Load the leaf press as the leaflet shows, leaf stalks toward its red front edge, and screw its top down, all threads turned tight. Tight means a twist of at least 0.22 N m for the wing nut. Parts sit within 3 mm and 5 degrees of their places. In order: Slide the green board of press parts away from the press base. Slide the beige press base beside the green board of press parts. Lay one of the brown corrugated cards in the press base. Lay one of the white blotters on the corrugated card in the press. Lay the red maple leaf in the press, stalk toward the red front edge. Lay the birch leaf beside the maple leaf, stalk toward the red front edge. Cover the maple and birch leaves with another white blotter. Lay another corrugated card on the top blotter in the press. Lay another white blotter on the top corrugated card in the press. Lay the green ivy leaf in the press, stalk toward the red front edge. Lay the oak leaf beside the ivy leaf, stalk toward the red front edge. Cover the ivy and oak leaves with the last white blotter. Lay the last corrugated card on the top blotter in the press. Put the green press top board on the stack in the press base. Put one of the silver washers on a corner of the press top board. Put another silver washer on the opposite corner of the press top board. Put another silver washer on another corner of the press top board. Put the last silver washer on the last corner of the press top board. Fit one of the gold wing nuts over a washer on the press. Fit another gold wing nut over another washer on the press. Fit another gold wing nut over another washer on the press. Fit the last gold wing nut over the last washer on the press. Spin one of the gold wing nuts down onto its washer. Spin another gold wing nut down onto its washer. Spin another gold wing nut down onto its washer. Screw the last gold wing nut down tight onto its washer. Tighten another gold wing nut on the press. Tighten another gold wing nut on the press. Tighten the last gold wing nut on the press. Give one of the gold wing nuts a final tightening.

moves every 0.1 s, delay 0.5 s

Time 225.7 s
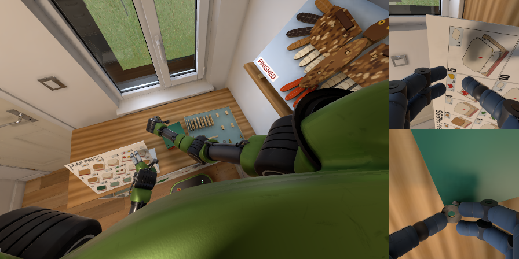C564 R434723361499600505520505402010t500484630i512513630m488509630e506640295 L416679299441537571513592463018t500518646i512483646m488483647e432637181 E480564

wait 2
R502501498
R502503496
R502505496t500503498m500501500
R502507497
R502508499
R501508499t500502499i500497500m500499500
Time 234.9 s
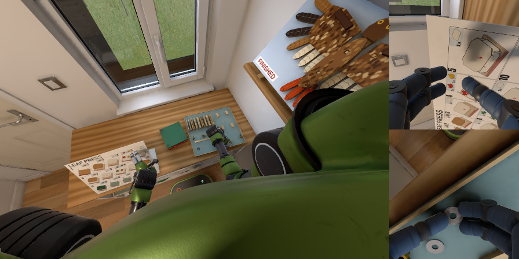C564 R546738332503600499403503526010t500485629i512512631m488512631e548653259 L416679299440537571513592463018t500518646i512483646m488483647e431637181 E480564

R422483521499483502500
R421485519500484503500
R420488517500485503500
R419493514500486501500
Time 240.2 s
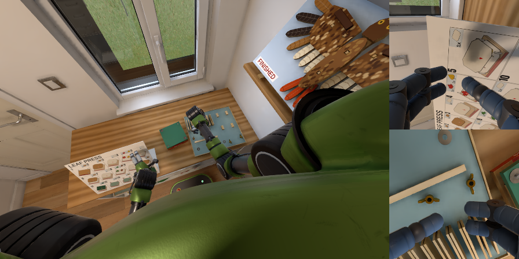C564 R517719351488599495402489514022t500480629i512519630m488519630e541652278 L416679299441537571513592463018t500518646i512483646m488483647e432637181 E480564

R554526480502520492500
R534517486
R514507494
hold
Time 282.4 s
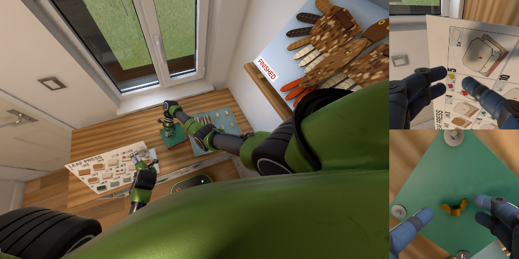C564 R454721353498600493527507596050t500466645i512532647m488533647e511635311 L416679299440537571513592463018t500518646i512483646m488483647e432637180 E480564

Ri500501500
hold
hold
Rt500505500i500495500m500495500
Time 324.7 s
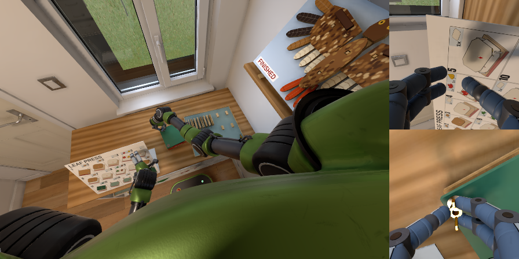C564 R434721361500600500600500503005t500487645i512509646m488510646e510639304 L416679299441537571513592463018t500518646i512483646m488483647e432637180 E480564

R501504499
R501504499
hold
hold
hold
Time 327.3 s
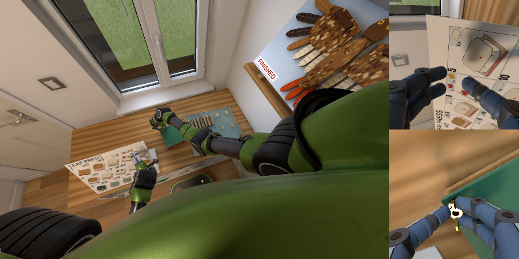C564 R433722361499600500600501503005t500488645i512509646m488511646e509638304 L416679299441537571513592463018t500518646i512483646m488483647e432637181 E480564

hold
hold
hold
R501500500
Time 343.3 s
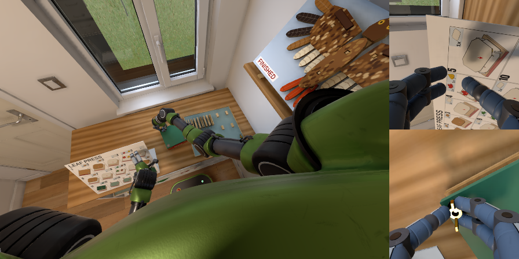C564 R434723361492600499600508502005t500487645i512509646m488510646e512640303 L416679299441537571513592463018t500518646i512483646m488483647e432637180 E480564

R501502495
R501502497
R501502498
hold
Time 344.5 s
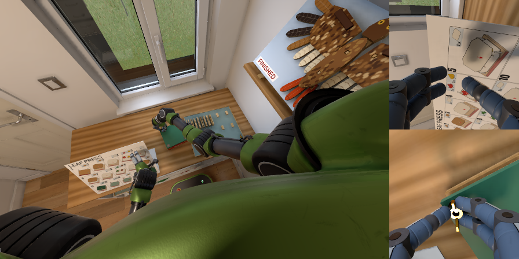C564 R434723362492600499600508502005t500488644i512509646m488511646e512639303 L416679299440537571513592463018t500518646i512483646m488483647e432637180 E480564

hold
hold
hold
R501502498500507500500
R501501498500514500500
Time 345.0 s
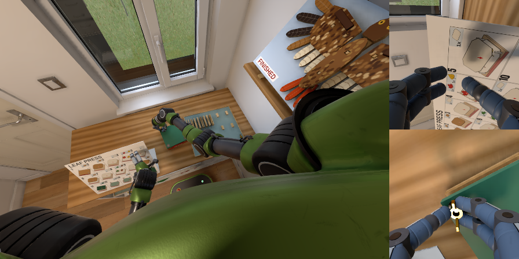C564 R434723362492600499600508502005t500488644i512509646m488511646e512639304 L416679299440537571513592463018t500518646i512483646m488483647e432637181 E480564

R502501498500520500500
R502501498500522500500t500509496m500491497
R502501498500523500500
R501501498500523500500
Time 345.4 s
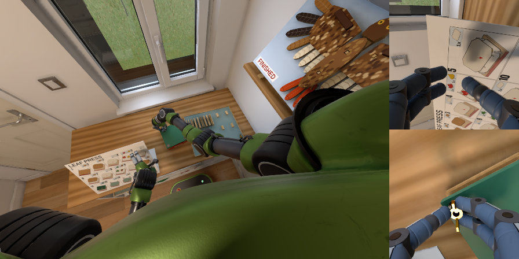C564 R434723362492600499600508500005t500488644i512509646m488511646e512639304 L416679299440537571513592463018t500518646i512483646m488483647e432637181 E480564

R501501498500523500500
R501501498500522500500
R501501498500516501500
hold
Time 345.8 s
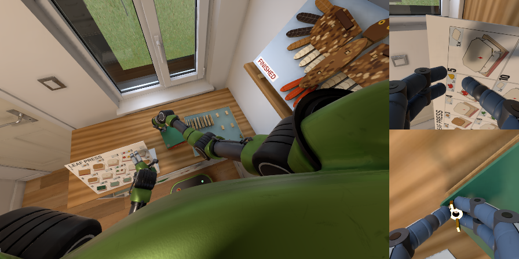C564 R434723362493600501597507477005t500488644i512508646m488511646e514642299 L416679299440537571513592463018t500518646i512483646m488483647e432637180 E480564

hold
hold
hold
R501499499
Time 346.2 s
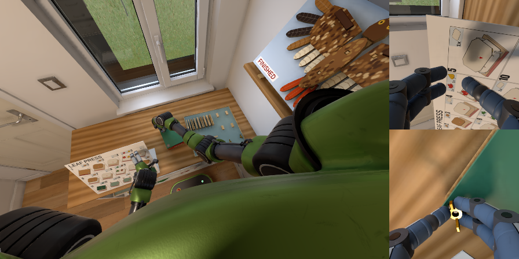C564 R434723362493600502589507454005t500488644i512508646m488511646e514643297 L416679299440537571513592463018t500518646i512483646m488483647e432637180 E480564

hold
hold
hold
hold
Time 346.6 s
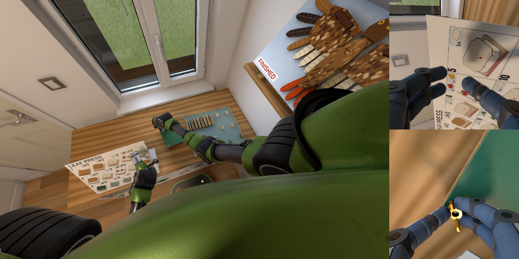C564 R434723362493600503587508452005t500488644i512508646m488511646e515643296 L416679299440537571513592463018t500518646i512483646m488483647e432637180 E480564

Rt500505498i500497499m500495498
Rt500501500i500499500m500499500
Rt500499500i500501500m500501500
Rt500498500i500503500m500503500
Rt500497500i500504500m500504500
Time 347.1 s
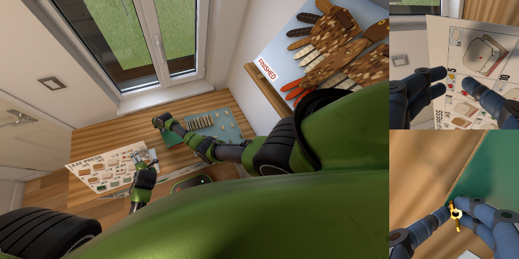C564 R434723362493600503587508452007t500486645i512508646m488512647e515643296 L416679299440537571513592463018t500518646i512483646m488483647e432637180 E480564

Rt500493500i500511500m500509500
Rt500491500i500513500
Rt500495500i500510500
Ri500504501
hold
Rt500500501
hold
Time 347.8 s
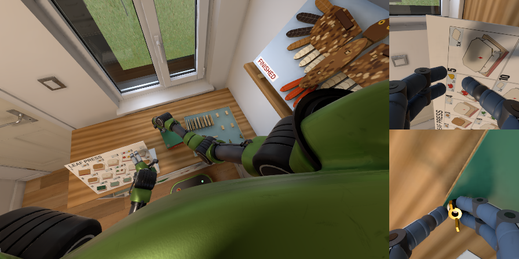C564 R434723362493600503587508452017t500482645i512514646m488517647e515643296 L416679299441537571513592463018t500518646i512483646m488483647e432637180 E480564

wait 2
R501497499
R501492499
R503482498500498499500
R507467499500494498500
R519458499499487497500
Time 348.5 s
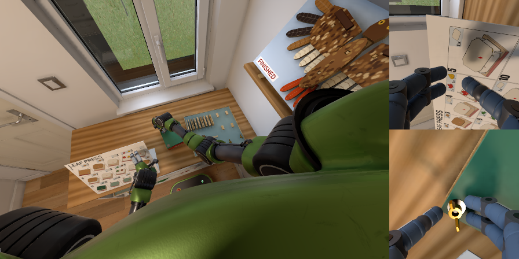C564 R434723362493600503587508452026t500478646i512521647m488521647e515643296 L416679299441537571513592463018t500518646i512483646m488483647e432637181 E480564

R537458499499477496500
R554467499499470495500
R567481499499466495500
R574492499499466496500
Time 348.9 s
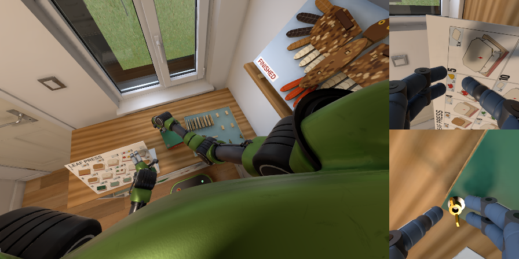C564 R436717361494600503589507455026t500478646i512521647m488521647e516644295 L416679299441537571513592463018t500518646i512483646m488483647e432637180 E480564

R577500498499467497500
R577504497499468498500
R577507497500468498500
R576512495500468499500
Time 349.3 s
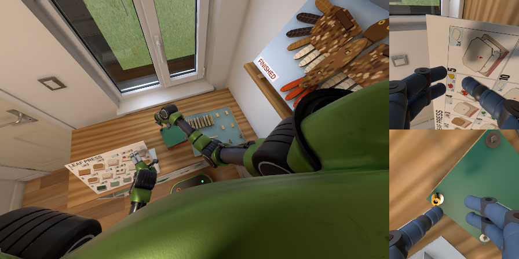C564 R450707361498600501598502481026t500478646i512521647m488521647e525647292 L416679299441537571513592463018t500518646i512483646m488483647e432637181 E480564

R574517493500467499500
R572524490499467499500
R568531487499467499500
R565538484499467499500
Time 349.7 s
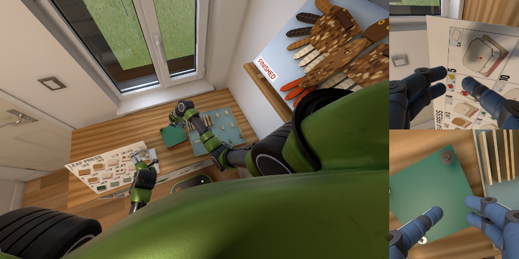C564 R475707360500600501598500519026t500478646i512521647m488521647e534650288 L416679299441537571513592463018t500518646i512483646m488483647e432637181 E480564

R562543482499467500500
R551538484499472500500
R533525488499482500500
hold
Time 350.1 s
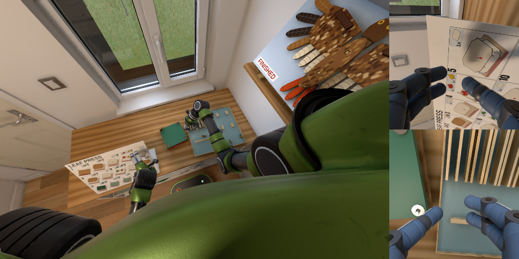C564 R498714358500600501584499553026t500478646i512521647m488521647e540651285 L416679299441537571513592463018t500518646i512483646m488483647e432637181 E480564

hold
hold
hold
R500504500500508499500
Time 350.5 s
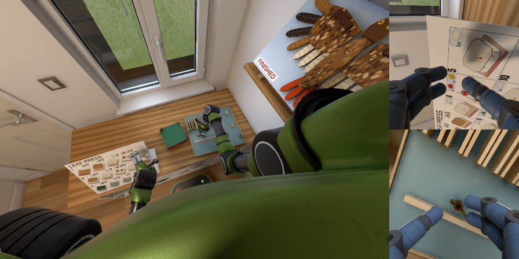C564 R516726353499600501563500578026t500478646i512521647m488521647e542652283 L416679299441537571513592463018t500518646i512483646m488483647e431637181 E480564

R500508500500514499500
R500514499500514499500
R500517499500509500500
R500517499
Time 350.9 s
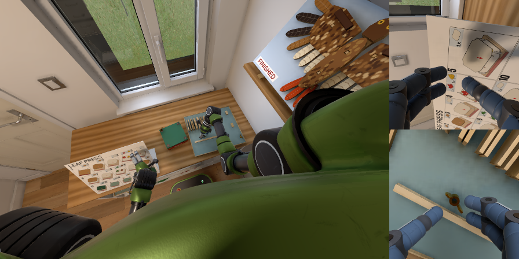C564 R517727352500600500561500579026t500478646i512521647m488521647e543652283 L416679299440537571513592463018t500518646i512483646m488483647e432637181 E480564

R500514500
hold
R500504499
hold
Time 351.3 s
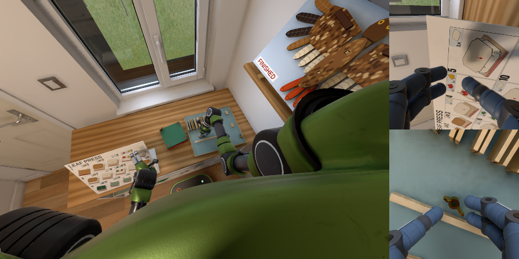C564 R517732352501600500572500570026t500478646i512521647m488521647e543652283 L416679299440537571513592463018t500518646i512483646m488483647e431637181 E480564

hold
Rt500505500i500495500m500496500
Rt500506500m500495500
Ri500494500m500495500
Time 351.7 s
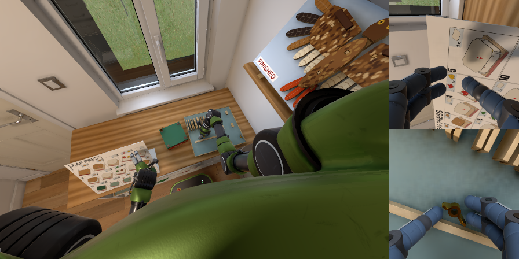C564 R517735352501600500572500569026t500478646i512521647m488521647e543652284 L416679299440537571513592463018t500518646i512483646m488483647e432637181 E480564

Rt500506500i500494500m500495500
Rt500506500i500494500m500495500
Rt500506500i500494500m500495500
Rt500506500i500494500m500495500
Rt500501500i500494500m500499500
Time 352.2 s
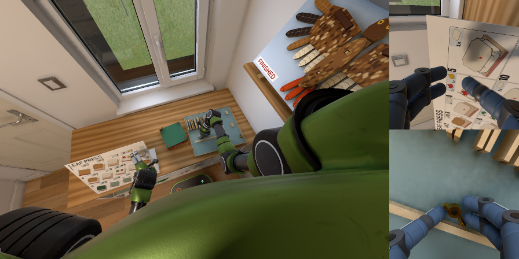C564 R517735352500600500572500569018t500482646i512516647m488518647e543652284 L416679299440537571513592463018t500518646i512483646m488483647e432637181 E480564

Ri500494499
Rt500506497i500498498m500495498
Rt500510496i500496497m500492497
Rt500513494i500494497m500489496
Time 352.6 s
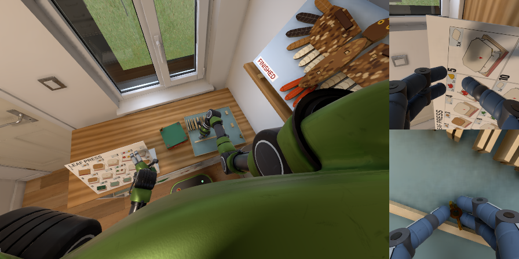C564 R517735352500600500572500569008t500487646i512510647m488514647e543652284 L416679299440537571513592463018t500518646i512483646m488483647e432637181 E480564

Rt500512495
Ri500493497
Rt500510496
hold
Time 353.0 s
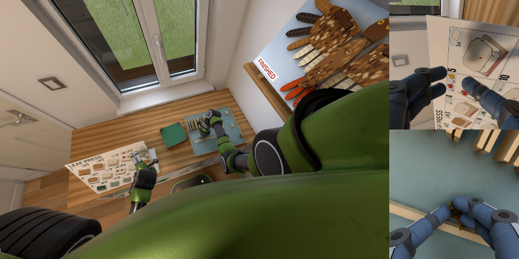C564 R517735352500600500572500569005t500489645i512508646m488513647e543652284 L416679299440537571513592463018t500518646i512483646m488483647e431637181 E480564

hold
hold
hold
hold
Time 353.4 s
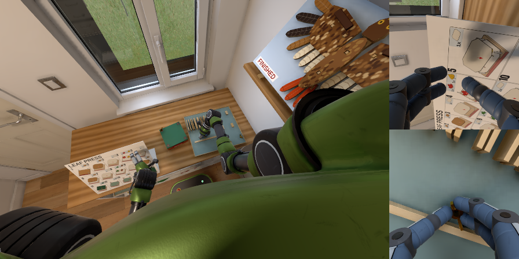C564 R517735352501600500572500569004t500489645i512507646m488513647e543652284 L416679299440537571513592463018t500518646i512483646m488483647e432637181 E480564

R501492499
R501483500
R500472500
R500465499
R500461499
R499461499
R489468497
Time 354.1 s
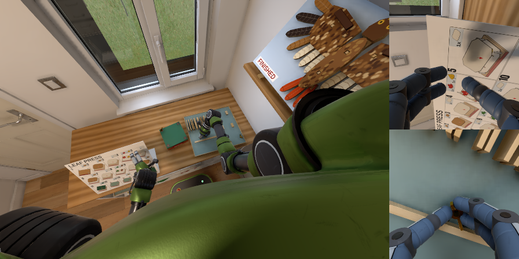C564 R517734352501600500572500569004t500489645i512507646m488513647e543652283 L416679299440537571513592463018t500518646i512483646m488483647e432637181 E480564

R476478494499501500500
R462489492
R454496490500502500500
R449500490
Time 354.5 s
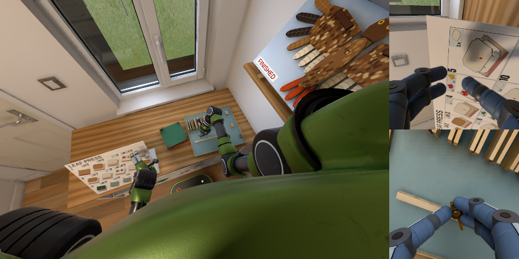C564 R517721352500600500572499569004t500489645i512507646m488513647e543652280 L416679299440537571513592463018t500518646i512483646m488483647e431637181 E480564

R447501489500502501500m500488495
R447501489500502501500
R449501489
R457504491
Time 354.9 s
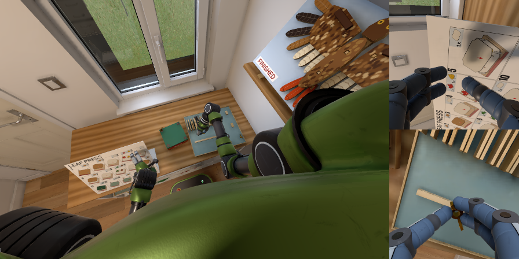C564 R506716351501600500573500569004t500489645i512507646m488513647e542652280 L416679299440537571513592463018t500518646i512483646m488483647e431637181 E480564

R468507492500501501500
R482506495
R492504497
R498501499
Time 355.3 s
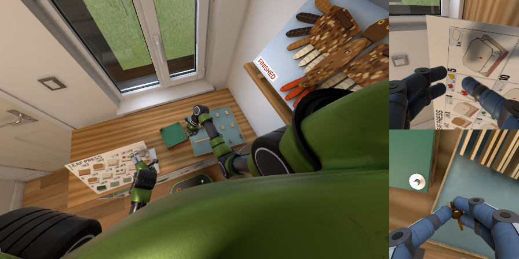C564 R489716347501600500574499567004t500489645i512507646m488513647e539652282 L416679299440537571513592463018t500518646i512483646m488483647e432637181 E480564

hold
hold
R500503500
R499506500
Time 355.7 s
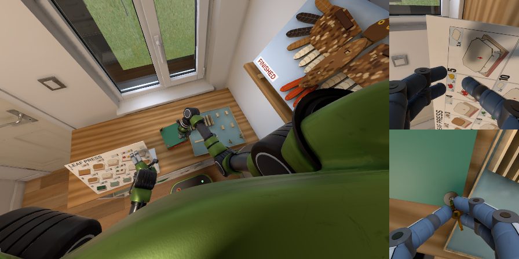C564 R480718346501600500575500566004t500489645i512507646m488513647e536651283 L416679299440537571513592463018t500518646i512483646m488483647e432637181 E480564

R498508500
R499506500
R500504500
hold
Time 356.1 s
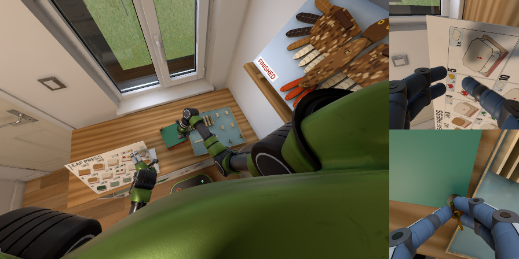C564 R480718346500600500575500566004t500489645i512507646m488513647e536651284 L416679299440537571513592463018t500518646i512483646m488483647e432637181 E480564

hold
hold
hold
R500500499
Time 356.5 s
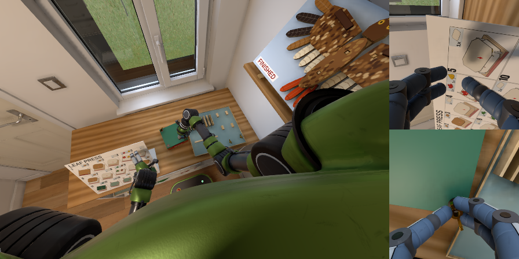C564 R479721346500600500575500566004t500489645i512507646m488513647e536651284 L416679299440537571513592463018t500518646i512483646m488483647e432637181 E480564

R500501499
R500502499
R500503499
R500503499
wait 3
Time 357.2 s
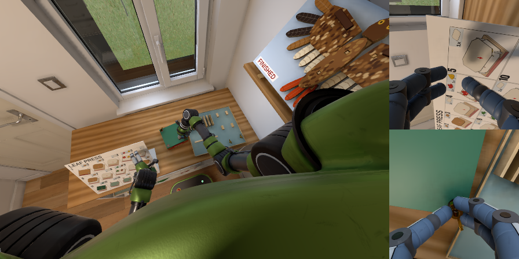C564 R479721346500600500575500566004t500489645i512507646m488513647e536651284 L416679299440537571513592463018t500518646i512483646m488483647e432637181 E480564

R501502499
Ri500495498
hold
R501500500
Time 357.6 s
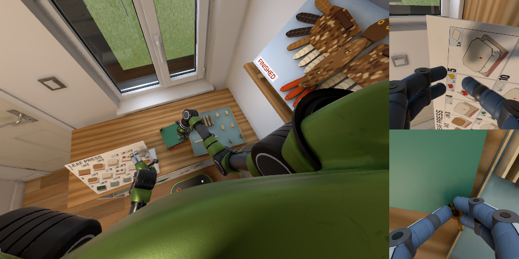C564 R479722346500600500575500566004t500489645i512507646m488513646e535651285 L416679299440537571513592463018t500518646i512483646m488483647e432637181 E480564

R501500499
R502500498
R501499498
R499499499
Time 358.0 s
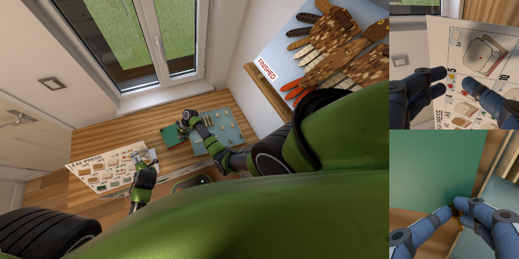C564 R479722346500600500575500566004t500489645i512507646m488512646e535651285 L416679299440537571513592463018t500518646i512483646m488483647e432637181 E480564

R499500499
R500501499
R501502499
hold
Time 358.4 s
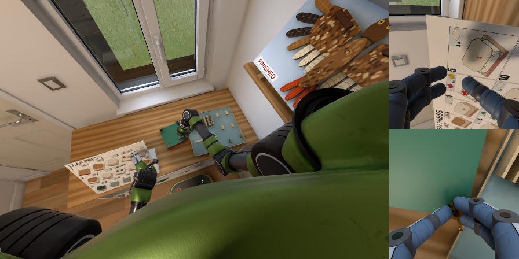C564 R479722346500600500575500566004t500489645i512507646m488513646e536651284 L416679299440537571513592463018t500518646i512483646m488483647e432637181 E480564

hold
R500501500
R500500501
R501499501
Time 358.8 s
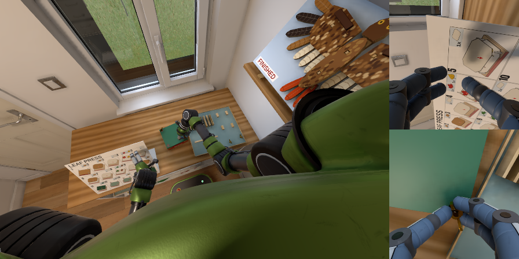C564 R479722346500600500575500566004t500489645i512507646m488513646e536651285 L416679299440537571513592463018t500518646i512483646m488483647e432637181 E480564

hold
R502499501
R502499501
R501500501
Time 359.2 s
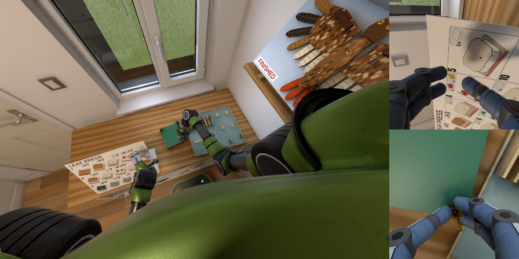C564 R479722346500600500575500566004t500489645i512507646m488513646e535651285 L416679299440537571513592463018t500518646i512483646m488483647e432637181 E480564

R501501500
R500502500
hold
R501502499
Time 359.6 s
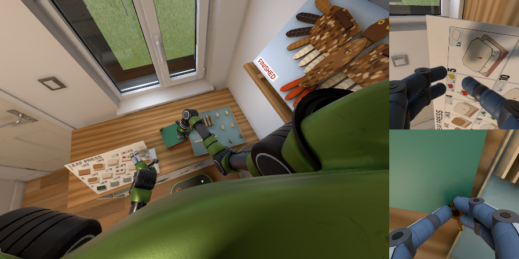C564 R479722346500600500575500566004t500489645i512507646m488513646e536651285 L416679299440537571513592463018t500518646i512483646m488483647e432637181 E480564

R501502498
R501501498
R502500498
R502500499
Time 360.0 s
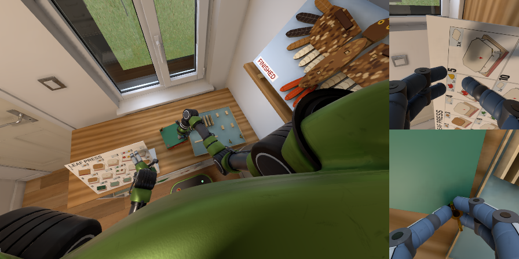C564 R479722347500600500575500566004t500489645i512507646m488512646e535651285 L416679299440537571513592463018t500518646i512483646m488483647e432637181 E480564

R501501499
R501502499
hold
R501503499
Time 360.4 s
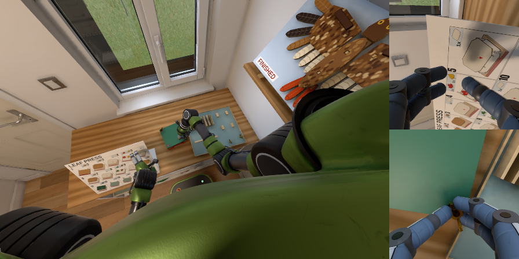C564 R479722346500600500575500566004t500489645i512507646m488513646e535651285 L416679299440537571513592463018t500518646i512483646m488483647e432637181 E480564

R502501497
R502501496
R501501498
hold
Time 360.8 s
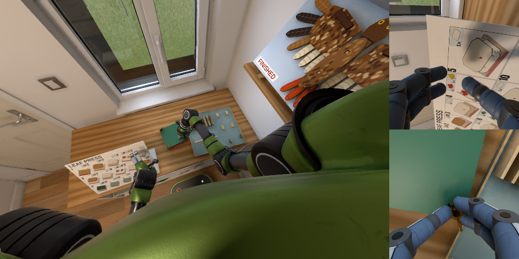C564 R479722346500600500575500566004t500489645i512507646m488512646e535651285 L416679299440537571513592463018t500518646i512483646m488483647e432637181 E480564

hold
R500500500
R500501500
R500502500
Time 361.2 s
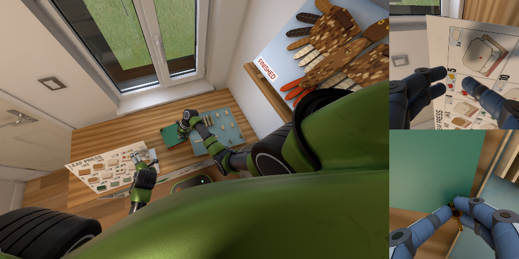C564 R480723346500600500575500566004t500489645i512507646m488513646e536651284 L416679299440537571513592463018t500518646i512483646m488483647e432637181 E480564

R500503500
R500504500
R501504499
hold
R501502499
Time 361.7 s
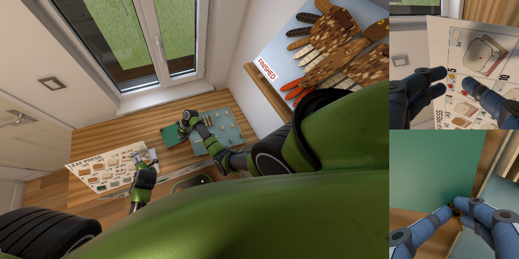C564 R479723346500600500575500566004t500489645i512507646m488513646e535651285 L416679299440537571513592463018t500518646i512483646m488483647e431637181 E480564

hold
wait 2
R501500499
hold
R501500498
